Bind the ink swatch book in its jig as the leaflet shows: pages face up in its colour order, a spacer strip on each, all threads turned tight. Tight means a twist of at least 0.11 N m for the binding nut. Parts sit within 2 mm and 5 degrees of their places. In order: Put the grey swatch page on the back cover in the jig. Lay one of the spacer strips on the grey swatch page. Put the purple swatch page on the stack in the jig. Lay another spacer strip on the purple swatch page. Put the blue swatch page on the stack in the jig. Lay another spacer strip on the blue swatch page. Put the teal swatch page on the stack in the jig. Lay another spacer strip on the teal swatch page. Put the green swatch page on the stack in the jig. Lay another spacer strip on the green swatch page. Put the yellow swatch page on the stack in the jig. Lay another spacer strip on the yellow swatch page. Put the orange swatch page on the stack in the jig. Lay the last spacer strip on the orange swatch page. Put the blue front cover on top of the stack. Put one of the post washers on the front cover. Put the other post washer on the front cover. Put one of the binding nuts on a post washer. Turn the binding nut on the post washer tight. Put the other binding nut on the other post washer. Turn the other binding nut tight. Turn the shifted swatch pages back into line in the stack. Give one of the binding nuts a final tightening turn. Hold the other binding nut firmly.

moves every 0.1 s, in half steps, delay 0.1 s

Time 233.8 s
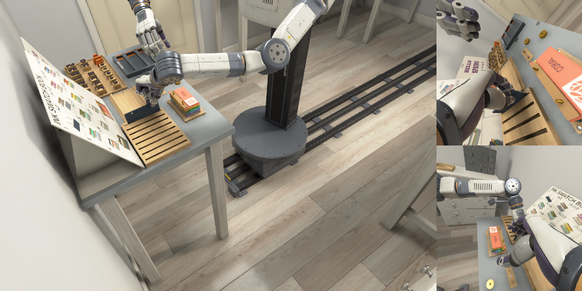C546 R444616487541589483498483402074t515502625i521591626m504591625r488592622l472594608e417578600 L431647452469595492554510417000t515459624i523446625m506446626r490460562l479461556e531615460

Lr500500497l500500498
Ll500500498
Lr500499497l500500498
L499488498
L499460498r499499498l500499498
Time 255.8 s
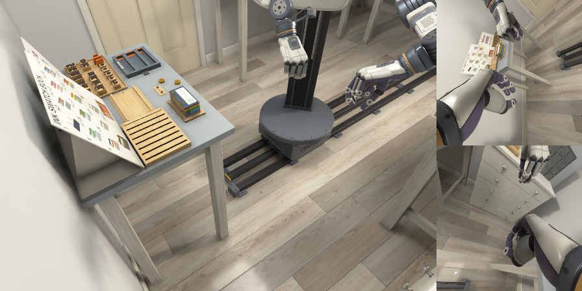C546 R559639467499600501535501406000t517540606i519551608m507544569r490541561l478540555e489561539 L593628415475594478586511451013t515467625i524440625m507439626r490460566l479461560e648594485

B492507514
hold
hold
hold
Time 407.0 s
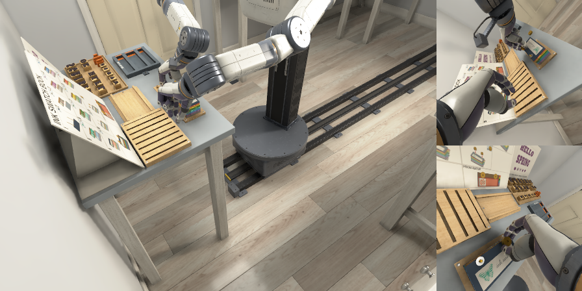C546 R449645466500600499410501543020t516529624i524565625m506565626r490543556l478542551e448585534 L459628411469595492553511416013t515467625i524440625m507439626r490460566l479461560e540594448

hold
hold
hold
R500500500500496500500m500501499r500499502l500499501
R500498500500462500500r500498506l501498505e478480519
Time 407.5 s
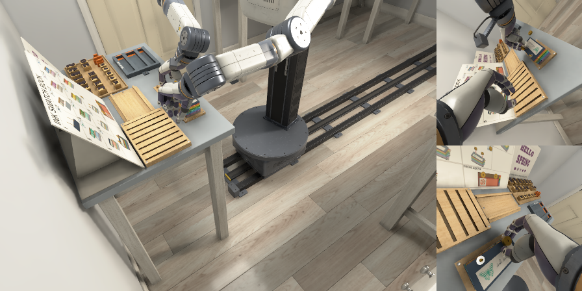C546 R449645466500600500410501543026t515526624i524568625m506568626r490543556l478542551e448585533 L459628411469595492553511416013t515467625i524440625m507439626r490460566l479461560e540594448

R498498501500418500500t500499501r500499504l500499504
R497498503500392500500
R499500503500388500500r500500502l500500502e438474572
R500500500500386500500
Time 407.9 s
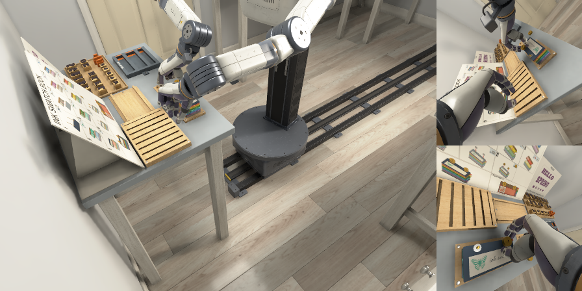C546 R449645466500600500401501488028t515525625i524568625m506569625r490541561l478540556e437579545 L459628411469595492553511416013t515467625i524440625m507439626r490460566l479461560e540594448

R500500500500386500500r500500502e444482585
R499500503499386498500r500500502l501500502
R498498501497386499500r500500502e457494583
R498500501497398499500r500500502
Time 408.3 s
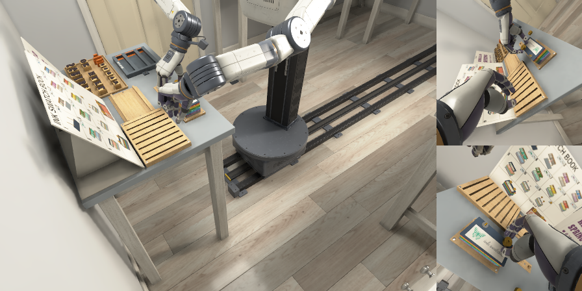C546 R449645467500600501440501420028t515525625i524568625m506569625r490541564l478540558e427577561 L459628411469595492553511416013t515467625i524440625m507439626r490460566l479461560e540594448

R498500501499412498500l500499501e483486541
R497500499499422498500r500499501
R497498497497426499500
R497498499497428499500
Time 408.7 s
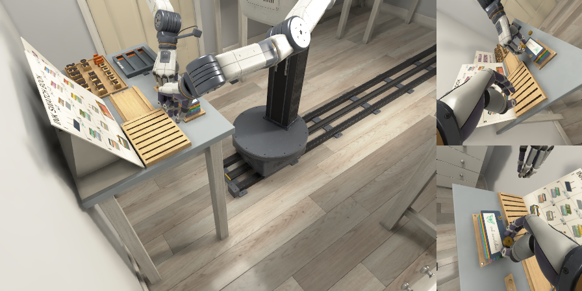C546 R449645467500600501498501400028t515525625i524568625m506569625r490540566l478539559e424576567 L459628411469595492553511416013t515467625i524440625m507439626r490460566l479461560e540594448

R497498499499430498500
R497500499500426500500e504572489
R499500498500418500500e514596478
R497502499500410500500e527592459
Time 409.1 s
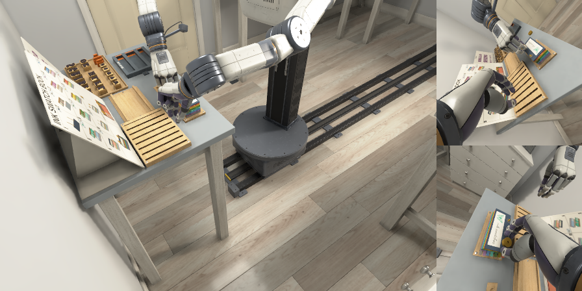C546 R449645467500600500547501412028t515525625i524568625m506569625r490540566l478539559e425589566 L459628411469595492553511416013t515467625i524440625m507439626r490460566l479461560e540594448

R497502499500400500500
R500502500500392500500
R501500497500388500500
R501500497500392500500
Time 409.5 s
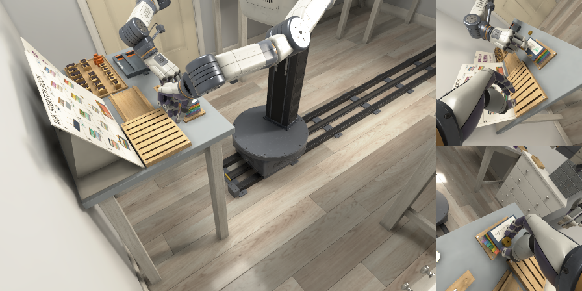C546 R448645467500600500589500455028t515525625i524568625m506569625r490540566l478539559e431596555 L459628411469595492553511416013t515467625i524440625m507439626r490460566l479461560e540594448

R501498497501422502500
R500498500502452504500
R496498502502470504500
R498500501501472502500
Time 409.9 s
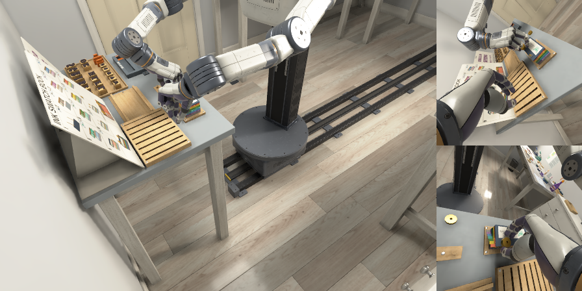C546 R449645466501600500599499512028t515525625i524568625m506569625r490540566l478539559e447593535 L459628411469595492553511416013t515467625i524440625m507439626r490460566l479461560e540594448

R499500498501472502500
R501500497501472502500
R499500498501474502500
R501498502501474502500e584480444
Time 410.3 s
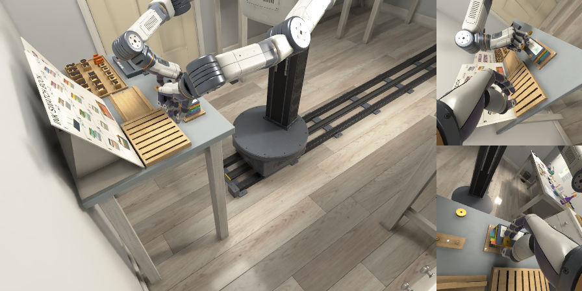C546 R448645466501600500595499532028t515525625i524568625m506569625r490540566l478539559e457590527 L459628411469595492553511416013t515467625i524440625m507439626r490460566l479461560e540594448

R502498504501482502500e571484459
R503498503
hold
hold
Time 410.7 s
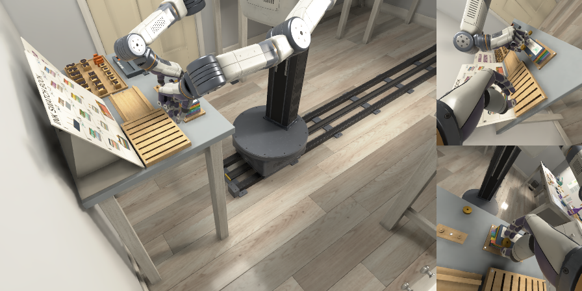C546 R449645467500600500591500541028t515525625i524568625m506569625r490540566l478539559e466588522 L459628411469595492553511416013t515467625i524440625m507439626r490460566l479461560e540595448

R500500500500500500500
hold
Rt500507499i500497500m500496500
hold
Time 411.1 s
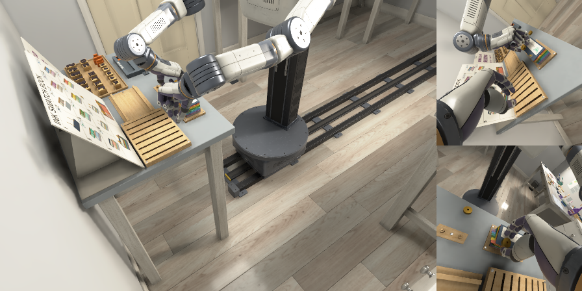C546 R449645467500600500591500541028t515526625i524568625m506569625r490540566l478539559e466588522 L459628411469595492553511416013t515467625i524440625m507439626r490460566l479461560e540595448

Rt500503500i500496501m500496501
Rt500499500i500496501m500496501
Rt500499500i500496500m500495500
Rt500505499i499499499m500499499
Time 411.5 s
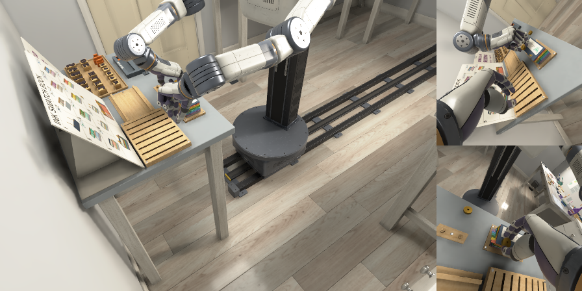C546 R448645467500600500591500541021t515527625i524563626m506563626r490540566l478539559e466588522 L459628411469595492553511416013t515467625i524440625m507439626r490460566l479461560e540595448

Rt501511498i499499499m500498498r500500497l501501498
Rt501512497i499498499
R499502498500504500500t501512497i500496499m500496498r500500497l501501497e486506508
R498502496500512500500r500500497e446522536
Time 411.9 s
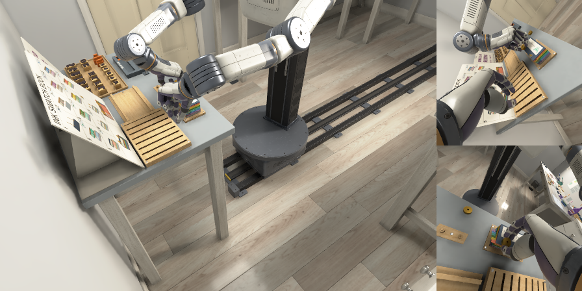C546 R448645467500600500591500541018t515530624i523562625m506563625r490540563l479539558e466588522 L459628411469595492553511416013t515467625i524440625m507439626r490460566l479461560e540595448

R499502498500522500500t500508498l501500498
R500500500499526498500t500509498i499496499r500500497l500500498
R500500500499526498500t501510498l500500498e450514540
R502500499500526500500r500501497l500500498
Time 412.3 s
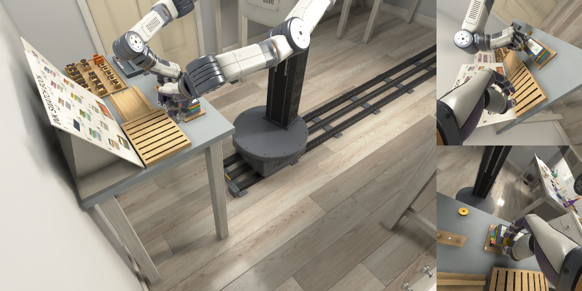C546 R448645466500600500596500527017t514530624i524562625m507563625r490540560l479540555e452594531 L459628411469595492553511416013t515467625i524440625m507439626r490460566l479461560e540595448

R502502499500526500500l500501498
R500502500499526498500
R500500500499526498500r500501498l500501498
R500502500500548500500
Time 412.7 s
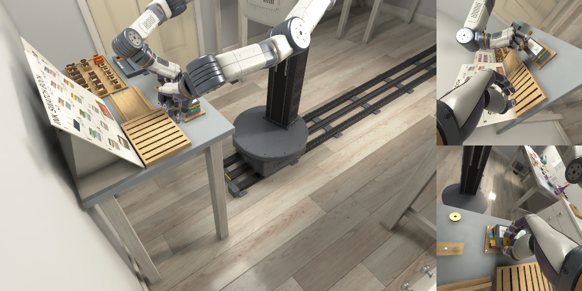C546 R448645466500600500599500512017t515530625i524562625m506563625r490541558l478541553e446596536 L459628411469595492553511416013t515467625i524440625m507439626r490460566l479461560e540595448

R500502500500580500500
R500502500498604501500t502510497m500496499r500502499l500501499e426536613
R500502500498614501500
R500502500497610499500
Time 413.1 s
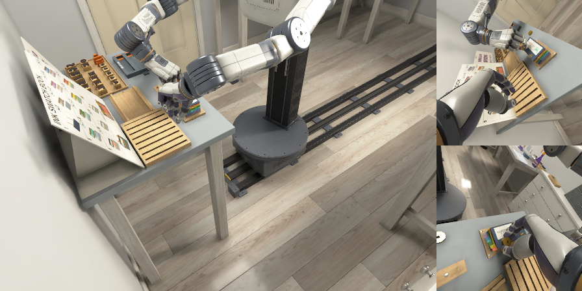C546 R448645466499600500589501454017t515530624i524562625m507563625r490543556l478542551e432603557 L459628411469595492553511416013t515467625i524440625m507439626r490460566l479461560e540595448

R502502499499604498500
R502502499499596498500
R503502501500594500500
R503502501498592501500
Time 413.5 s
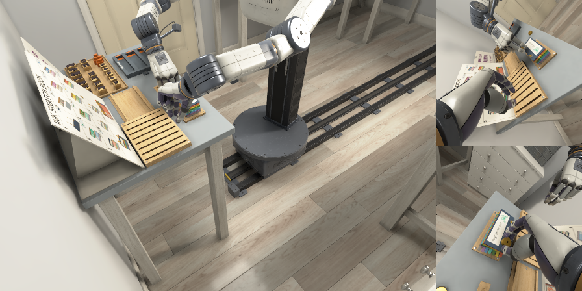C546 R448645466500600500537500407017t514530624i524561625m507563625r490543556l478542551e426603569 L459628411469595492553511416013t515467625i524440625m507439626r490460566l479461560e540595448

R502502499500594500500
R502502499500596500500
R502502499501602502500
R501502497501608502500
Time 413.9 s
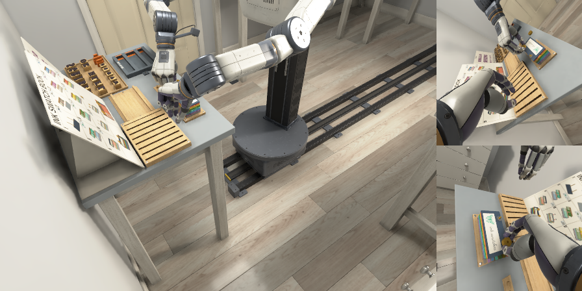C546 R449645467501600500472500404017t514531624i524562625m507563625r490543556l478542551e427604567 L459628411469595492553511416013t515467625i524440625m507439626r490460566l479461560e540595448

R503502497503612501500t504509498i499495498
R503502497503616501500
R503502497503616501500e558506410
R504502498503614501500e553470410
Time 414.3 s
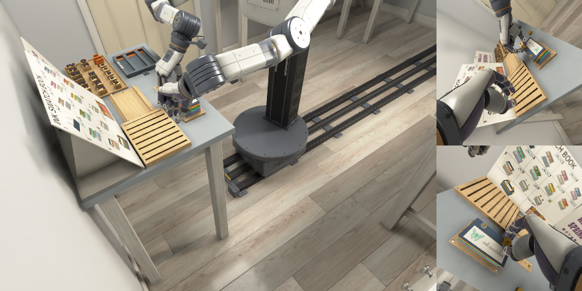C546 R448645466501600500417501444017t514531624i524562625m507563625r490543556l478542551e433606556 L459628411469595492553511416013t515467625i524440625m507439626r490460566l479461560e540595448

R504502498503614501500e552438411
R501502497503616501500e557426413
R501500497503594501500e554444429
R502500499503554501500
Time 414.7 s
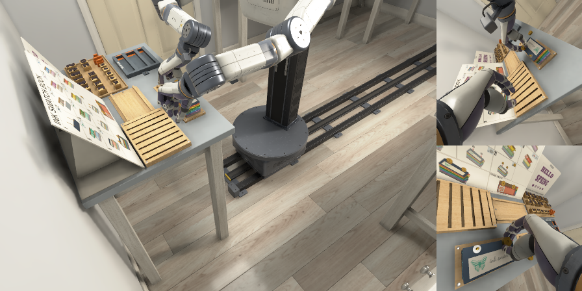C546 R448645466500600499404501529017t515531624i524562625m507564625r490543556l478542551e446595536 L459628411469595492553511416013t515467625i524440625m507439626r490460566l479461560e540595448

R502500499
hold
hold
Rt502505499i499497499m500497499
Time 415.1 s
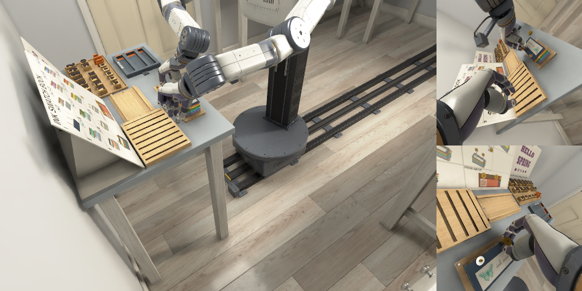C546 R449645466500600499409500542017t515531624i524562625m507564625r490543556l478542551e448594535 L459628411469595492553511416013t515467625i524440625m507439626r490460566l479461560e540595448

Rt500501500i500499500m500499500
Rt500498500i500502500m500502500
Rt500496500i500504500m500504500
hold
Rt500497500
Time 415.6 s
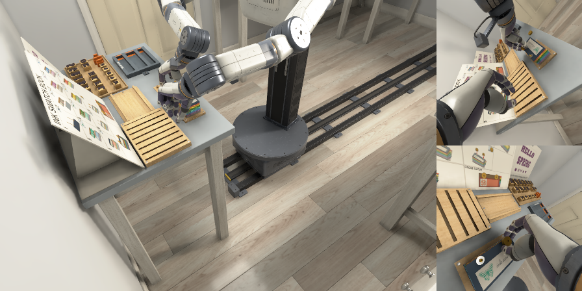C546 R449645466500600500409500542023t515529624i524566625m507567625r490543556l478542551e448594534 L459628411469595492553511416013t515467625i524440625m507439626r490460566l479461560e540595448

hold
Rt500499500r500499501l500499501
R500500500500480500500t500499500r500499502e486482508
R500500500500438500500t500499500i500501500r500498506l501498505
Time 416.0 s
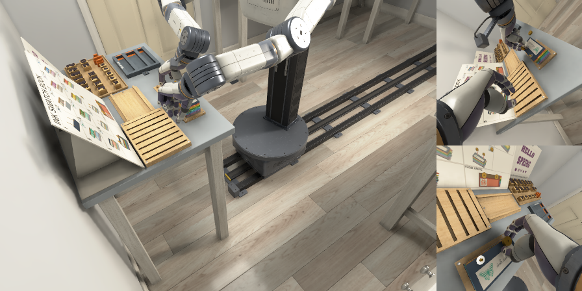C546 R449645466500600500407500538026t515526624i524567625m507568625r490542557l478541551e447593535 L459628411469595492553511416013t515467625i524440625m507439626r490460566l479461560e540595448

R498498501500404500500r500499504l501499504e439472559
R499500503500390500500
R499500503500386500500r500500502l501498503e435478580
R499502503500386500500
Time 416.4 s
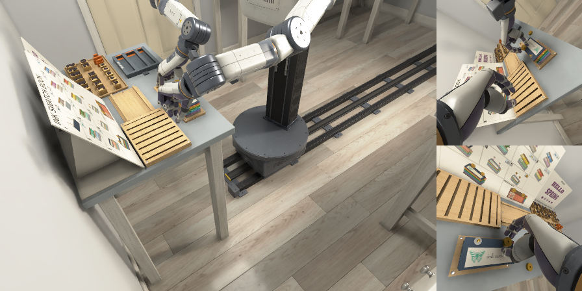C546 R449645466500600500406500467027t515526624i524568625m507569625r490541561l479540556e435588548 L459628411469595492553511416013t515467625i524440625m507439626r490460566l479461560e540595448

R499500503500386500500r500500502l500499503e447484586
R499500503499386498500r499500502
R498498501499390498500
R497498499499402498500r500500502l500501501e476492555
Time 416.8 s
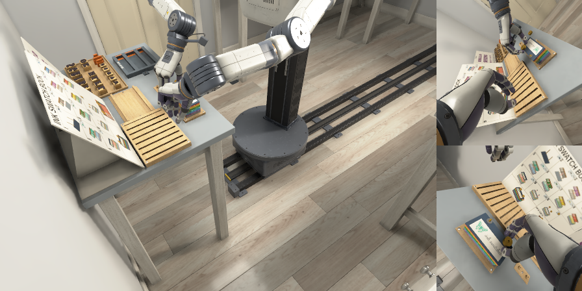C546 R449645467499600501458501409027t515526624i524568625m507569625r490541564l478538559e425586564 L459628411469595492553511416013t515467625i524440625m507439626r490460566l479461560e540595448

R497498499499412498500
R499498498497418499500
R497500499497420499500r500499501
R497500499499422498500
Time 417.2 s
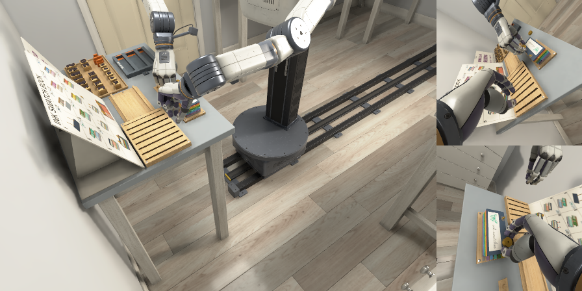C546 R449645467499600500517500401027t515526624i524568625m507569625r490541565l478539559e423586569 L459628411469595492553511416013t515467625i524440625m507439626r490460566l479461560e540595448

R497500497499420498500
R499500498499418498500e518556468
R499500498500414500500
R498502501500402500500
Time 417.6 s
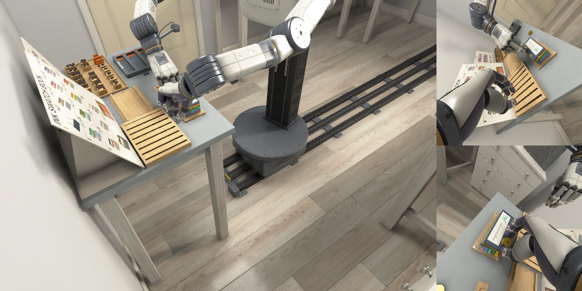C546 R448645466500600500567500426027t515526624i524568625m507569625r490540566l478539559e427595563 L459628411469595492553511416013t515467625i524440625m507439626r490460566l479461560e540595448

R499500498500392500500
R501502497500386500500
R501500497501394502500e582472381
R502500499501420502500
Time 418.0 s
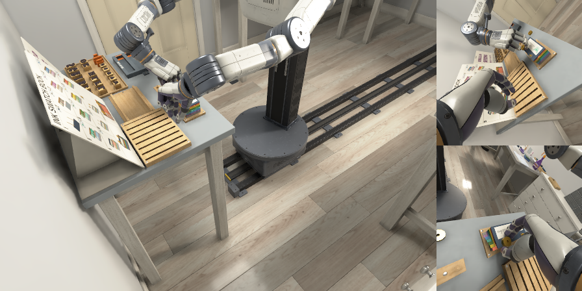C546 R448646466501600499600499493027t515526624i524568625m507569625r490540566l478539559e440595543 L459628411469595492553511416013t515467625i524440625m507439626r490460566l479461560e540595448

R498496501501448502500
R496500502501462502500
R497500499501466502500
R499502498502468504500
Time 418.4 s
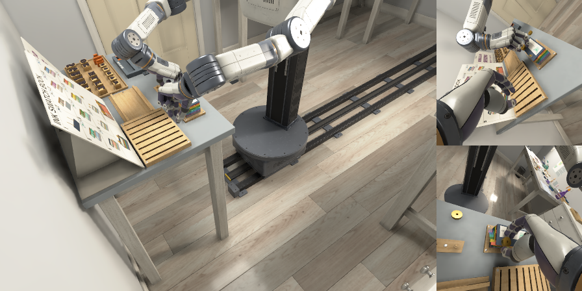C546 R448645466501600499597499525027t515526624i524568625m507569625r490540566l478539559e451592531 L459628411469595492553511416013t515467625i524440625m507439626r490460566l479461560e540595448

R502500499501468502500
R502498504501472502500e589482444
R502496505501482502500
R502500504501494502500e527496488
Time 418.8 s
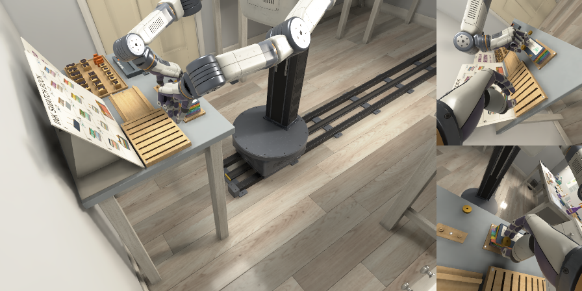C546 R449645467501600499591500542027t515526624i524568625m507569625r490540566l478539559e465589522 L459628411469595492553511416013t515467625i524440625m507439626r490460566l479461560e540595448

hold
hold
hold
hold
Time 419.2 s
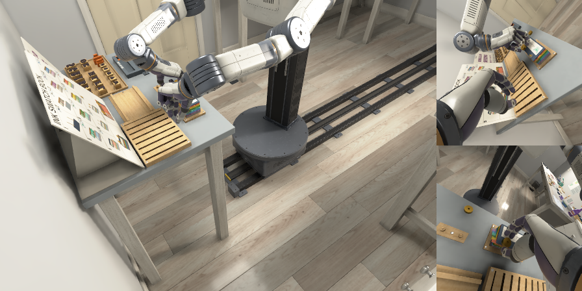C546 R448645467500600499591500542028t515526624i524568625m507569625r490540566l478539559e467589521 L459628411469595492553511416013t515467625i524440625m507439626r490460566l479461560e540595448

Rt500502500i499499500m500497500
Rt500505500i499496500m500495500
Rm500495500
Ri500497500
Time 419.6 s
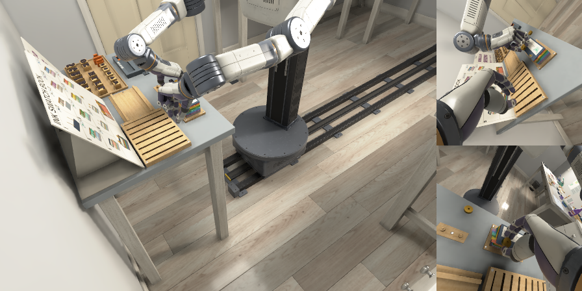C546 R448645467500600499591500542021t515528624i523565625m507564625r490540566l478539559e466589522 L459628411469595492553511416013t515467625i524440625m507439626r490460566l479461560e540595448

Ri500501500m500499499
Rt501507498i500500499m500497498r500500498l501500498
Rt501508497i500499499r500500497
Rt501509498i500497500m499496499r500500497l501500497
Rt501507498r500500497
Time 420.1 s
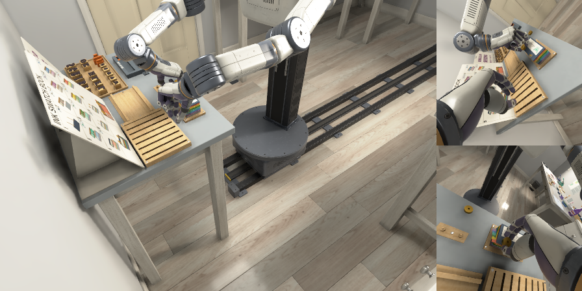C546 R448645467500600499591500542019t515530624i523564624m507564625r490540564l479539558e466589521 L459628411469595492553511416013t515467625i524440625m507439626r490460566l479461560e540595448

R499502498500508500500r500500497l501500498e463508519
R498502496500522500500m500496499r500500497l500500498e420514545
R499500498500530500500t500507498r500500497l500500498
R500500500499534498500i499498499l500500498
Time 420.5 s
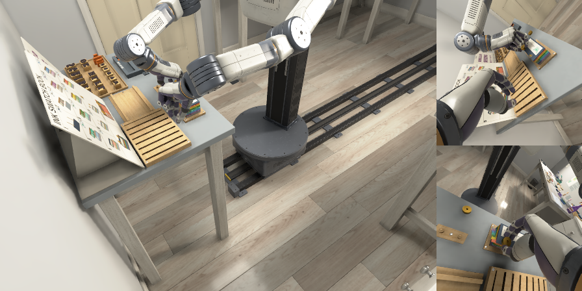C546 R448645466499600500594501534017t515531624i524564625m506563625r490540560l479539555e455591529 L459628411469595492553511416013t515467625i524440625m507439626r490460566l479461560e540594448

R502500499499534498500t500506499r500501497l500501498
R502500499499534498500e448512546
R500500500500536500500
R498500501500560500500t501508498m500499499r499501499l500501499
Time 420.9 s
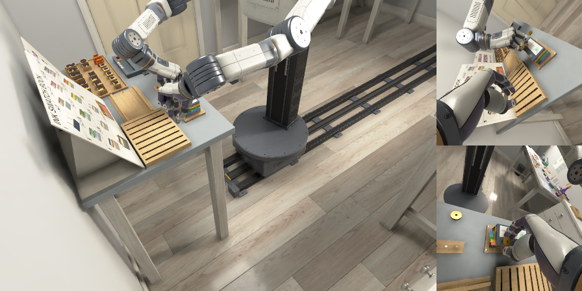C546 R448645466500600500599500510018t514530624i523564625m506562625r490541557l479540552e444594538 L459628411469595492553511416013t515467625i524440625m507439626r490460566l479461560e540595448

R500500500500588500500t501505499i500499500m501500500
R499500503497606499500i500498500r500502500
R501500502497612499500t502505499m500499500
R503500501497606499500t503506499i499497499m499498499r500501500
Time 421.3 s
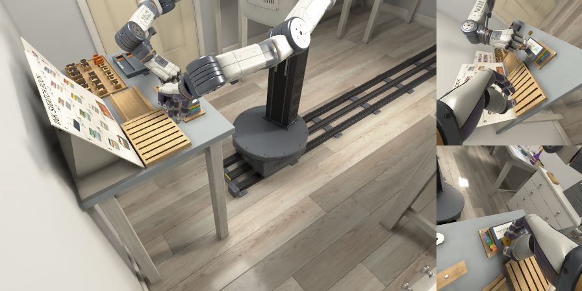C546 R448645466499600500587501451018t513531624i524564625m507563625r490542557l478541552e430599558 L459628411469595492553511416013t515467625i524440625m507439626r490460566l479461560e540595448

R503500501497598499500e464490571
R503502501497592499500t504508499i499496499m500497500
R502502499499586498500r500500499e481464535
R502500499500582500500t504508498m500497499
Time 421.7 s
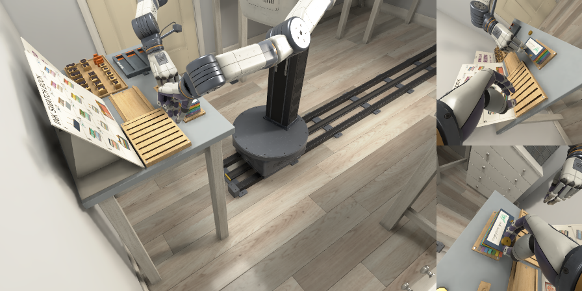C546 R448645467500600500536500407017t513531624i523563625m506562625r490543557l478541552e424595569 L459628411469595492553511416013t515467625i524440625m507439626r490460566l479461560e540595448

R504502498501584502500t504507498m500498499
R504502498501588502500t504505498i500498499m500499499
R503502497498590501500t504504499r500500501l500500501
R503502497499600503500t504506499i500497499r500500502e521502449
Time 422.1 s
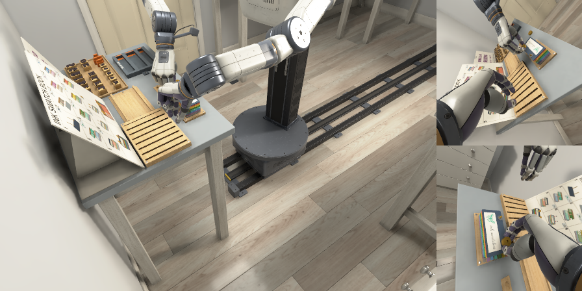C546 R448645467500600500477501403017t513530624i523563625m506562625r490543556l478541551e424592567 L459628411469595492553511416013t515467625i524440625m507439626r490460566l479461560e540595448

R503502497501608502500t504508499m500498500r500500501
R502500495501614502500i500496499l501500500
R502500495501614502500m500497499r500500499l501500499e554510407
R502500495501616502500t504507498
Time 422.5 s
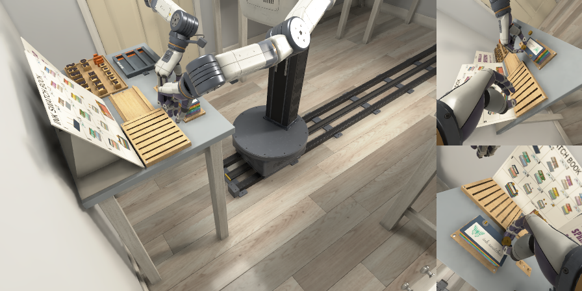C546 R448645467501600499417500445017t514531624i524564625m506563625r490543558l478541552e432594553 L459628411469595492553511416013t515467625i524440625m507439626r490460566l479461560e540595448

R502500495503614501500t504506498i499496499e568498408
R502502495503616501500t504505498i499497499m500498499e572472408
R502500495503608503500t504506499i499496499m500497499l500500501e569450420
R500498496502570504500t504507499
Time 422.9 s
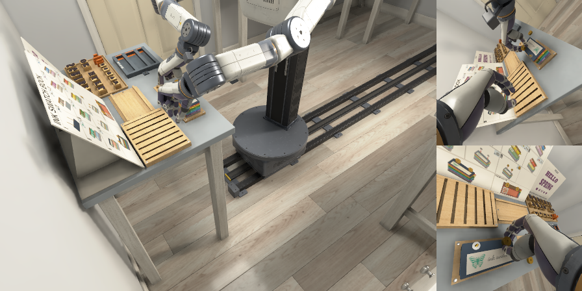C546 R448645466501600499402501521017t514531624i523564625m506563625r490542557l479541551e445590537 L459628411469595492553511416013t515467625i524440625m507439626r490460566l479461560e540595448

R500498496501530502500i499495499l500501500e525482473
Rm500496499r499501499
Rl500500499
R501500497
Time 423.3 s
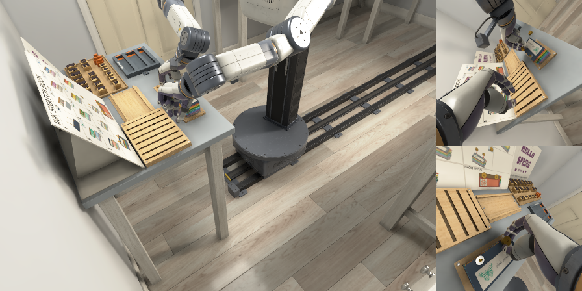C546 R448645466500600499409500542017t515531624i523565625m506563625r490543557l478542552e448588534 L459628411469595492553511416013t515467625i524440625m507439626r490460566l479461560e540594448

Rt502504499i500496499m500497499
Rt501501500i500498500m500499500
Rt500499500i500501500m500501500l500500501
Rt500497500i500503500m500503500
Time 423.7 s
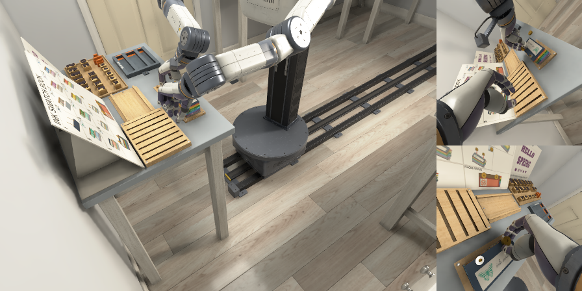C546 R448645466500600500409500542019t515531624i524565625m506564626r489543556l478542551e447588534 L459628411469595492553511416013t515467625i524440625m507439626r490460566l479461560e540594448

Rt500496500i500504500m500504500
hold
Ri500499500
Rt500498500i500499500m500501500r500500502l501500501
R500500500500492500500r501498503
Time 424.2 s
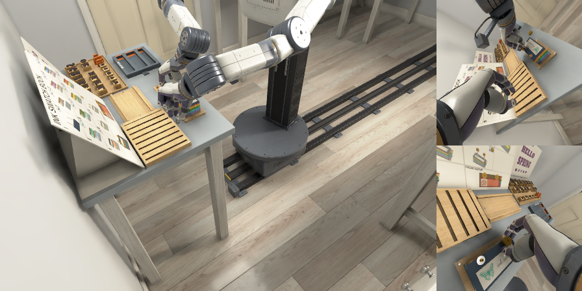C546 R449645466500600500409500542026t514527624i524568625m506568626r489543557l478542552e448588534 L459628411469595492553511416013t515467625i524440625m507439626r490460566l479461560e540594448

R500500500500458500500r501496505l501498503e477468517
R500500500500420500500r500498505l500499503
R499498503502398499500l501497504
R500500504502392499500r500501503l501498503
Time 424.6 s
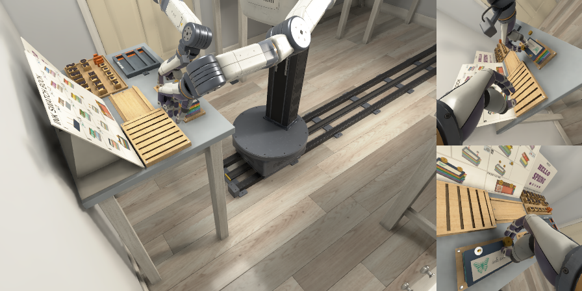C546 R449645466500600500400500506027t514526624i524568625m506568626r490540562l478540555e443583538 L459628411469595492553511416013t515467625i524440625m507439626r490460566l479461560e540594448

R499498503500392500500r500500502l501499502
R498500501500392500500r500500502l500500501
R500500500499392498500r500500502l500500501e451492581 Le499500498
R498500501499394498500l500500501
